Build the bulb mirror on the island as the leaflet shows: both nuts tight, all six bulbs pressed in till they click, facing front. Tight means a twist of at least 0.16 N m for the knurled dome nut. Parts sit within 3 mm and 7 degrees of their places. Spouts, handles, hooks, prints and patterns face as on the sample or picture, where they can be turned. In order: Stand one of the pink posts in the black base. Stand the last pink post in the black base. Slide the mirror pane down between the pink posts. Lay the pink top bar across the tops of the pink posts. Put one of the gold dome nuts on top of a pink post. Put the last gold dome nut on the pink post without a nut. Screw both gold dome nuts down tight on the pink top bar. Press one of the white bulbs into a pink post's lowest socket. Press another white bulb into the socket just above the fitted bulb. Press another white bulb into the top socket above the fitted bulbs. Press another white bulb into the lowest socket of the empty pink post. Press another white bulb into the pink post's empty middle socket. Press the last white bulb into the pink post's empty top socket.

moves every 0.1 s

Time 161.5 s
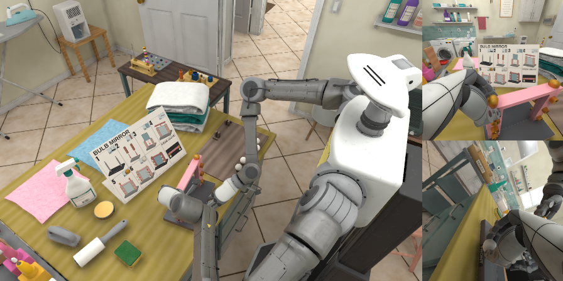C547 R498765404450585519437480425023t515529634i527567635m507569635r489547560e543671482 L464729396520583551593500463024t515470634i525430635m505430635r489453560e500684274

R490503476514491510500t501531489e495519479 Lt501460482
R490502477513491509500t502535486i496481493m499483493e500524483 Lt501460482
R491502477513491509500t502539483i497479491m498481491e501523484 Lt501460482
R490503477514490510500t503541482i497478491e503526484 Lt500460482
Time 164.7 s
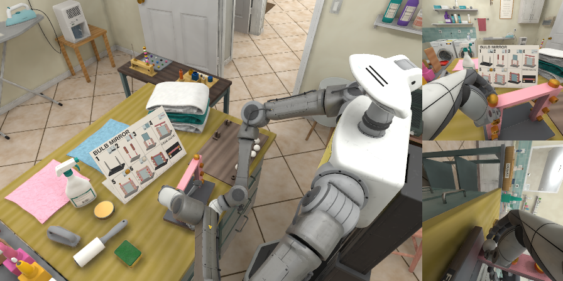C547 R477767389425557533460500408022t515529633i527567635m507569635r489547560e544691467 L464729396519583552593502463024t515469633i525429636m506429635r489453560e501685274

R481499510t505541482i495479492m499481491e497495499 L507515497t505460482
R478499511t505541482m499481491r500500501 L507515498t504462482
R477499511t505542481 L507515498t504464483
R479499511t505542482 Lt504466483
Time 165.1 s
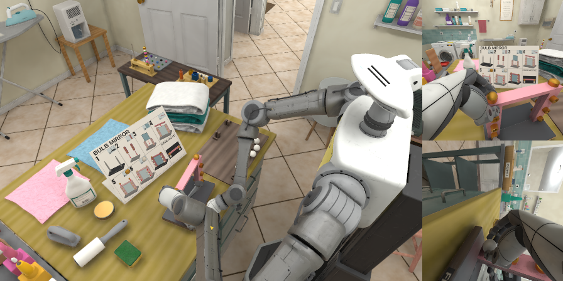C547 R475767390425558532461500408023t515529633i526567635m506568634r489547560e544690467 L464729395517583553593504463023t517463632i526423637m506423636r489453560e502686274

R481499511t505542482 Lt504467484
R483499511t505542482 Lt503468484
R488499508t505542482 L507514498t503468484
R495499505t505542482 L505514499t503468484
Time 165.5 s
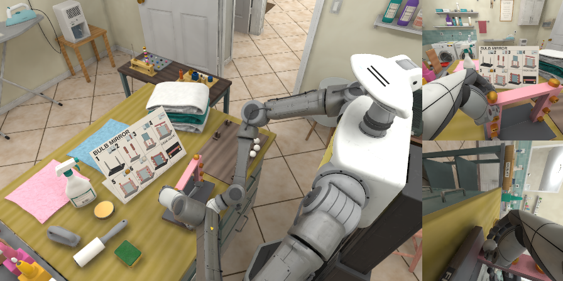C547 R475767390425558532460500408022t515529633i526567635m506568634r489547560e544690467 L464729395517583553593504463023t517462632i526423637m506422636r489453560e502687274

R501499502t505542482 L503513500t503468484
R507499500t505541481e500500500 L502512500t504467484
R509499498t505541481i497478491 L502511500t504466483m499528489
R510499497t505540482m500479490 L502511500t504464482
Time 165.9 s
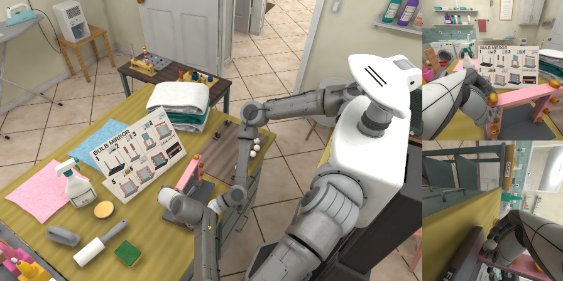C547 R476767390424556533460500408022t515530633i525568635m506569635r489547560e544690467 L463729396519583553593503463023t516467633i526428636m506428635r489453560e501686274

Rt505540482 Lt504462482
R508499497t505540481 Lt505460482
Rt505540481i496479491 L502511499t505460482
Rt505540481 L501511499498499499500t505459482
